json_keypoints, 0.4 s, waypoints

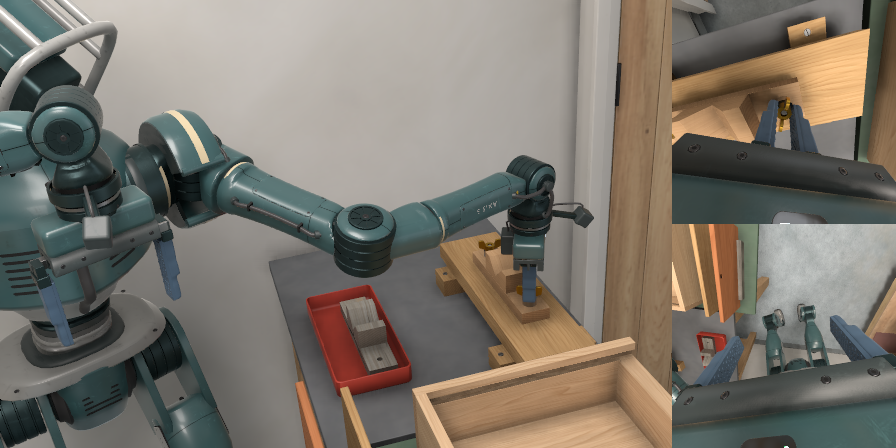R 416 -26 427, 0 0 -100, 0 -100 0, 110. L 357 647 112, 0 0 -100, 66 -75 0, 17. Base. Camera 1158 -198 882, -75 46 -47, 56 82 -11
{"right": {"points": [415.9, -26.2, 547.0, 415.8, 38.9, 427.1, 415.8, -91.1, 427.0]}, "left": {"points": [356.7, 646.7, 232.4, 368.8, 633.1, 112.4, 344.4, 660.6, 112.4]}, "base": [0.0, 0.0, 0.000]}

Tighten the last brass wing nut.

{"right": {"points": [415.7, -26.3, 547.1, 415.7, 38.8, 427.1, 415.7, -91.2, 427.0]}, "left": {"points": [356.7, 647.5, 232.3, 355.4, 637.7, 112.3, 357.1, 657.6, 112.3]}, "base": [0.1, -0.1, 0.000]}
